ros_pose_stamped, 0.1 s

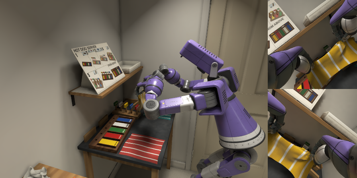R 610 -12 302, 20 5 -98, 95 24 20, 0, tips 18 49 120, 18 63 125, 4 56 126, -12 53 122. L 559 143 301, 20 3 -98, -97 -14 -21, 0, tips 18 -57 117, 17 -66 126, 4 -58 123, -13 -59 121. Base. Camera -155 1137 792, 58 -74 -34, -79 -61 -2
right_pose: {position: {x: 0.6096, y: -0.0122, z: 0.3024}, orientation: {x: 0.613, y: 0.783, z: 0.083, w: 0.061}}
right_gripper: {position: 0.0000}
right_thumb: {thumb_x: 0.0177, thumb_y: 0.0487, thumb_z: 0.1197}
right_index: {index_x: 0.0182, index_y: 0.0625, index_z: 0.1249}
right_middle: {middle_x: 0.0041, middle_y: 0.0564, middle_z: 0.1263}
right_ring: {ring_x: -0.0125, ring_y: 0.0529, ring_z: 0.1216}
left_pose: {position: {x: 0.5588, y: 0.1427, z: 0.3007}, orientation: {x: -0.752, y: 0.651, z: -0.067, w: 0.079}}
left_gripper: {position: 0.0000}
left_thumb: {thumb_x: 0.0178, thumb_y: -0.0570, thumb_z: 0.1173}
left_index: {index_x: 0.0171, index_y: -0.0658, index_z: 0.1257}
left_middle: {middle_x: 0.0041, middle_y: -0.0584, middle_z: 0.1226}
left_ring: {ring_x: -0.0126, ring_y: -0.0587, ring_z: 0.1215}
base: {forward: 0.0000, left: 0.0000, turn_left: 0.000}

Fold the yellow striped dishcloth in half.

right_pose: {position: {x: 0.6084, y: -0.0034, z: 0.2642}, orientation: {x: 0.607, y: 0.790, z: 0.068, w: 0.052}}
right_thumb: {thumb_x: 0.0201, thumb_y: 0.0734, thumb_z: 0.1047}
right_index: {index_x: 0.0198, index_y: 0.0413, index_z: 0.1160}
right_middle: {middle_x: 0.0049, middle_y: 0.0417, middle_z: 0.1182}
left_pose: {position: {x: 0.5586, y: 0.1520, z: 0.2626}, orientation: {x: -0.767, y: 0.636, z: -0.055, w: 0.067}}
left_thumb: {thumb_x: 0.0202, thumb_y: -0.0753, thumb_z: 0.1051}
left_index: {index_x: 0.0196, index_y: -0.0398, index_z: 0.1156}
left_middle: {middle_x: 0.0045, middle_y: -0.0538, middle_z: 0.1205}
base: {forward: 0.0000, left: -0.0001, turn_left: 0.000}
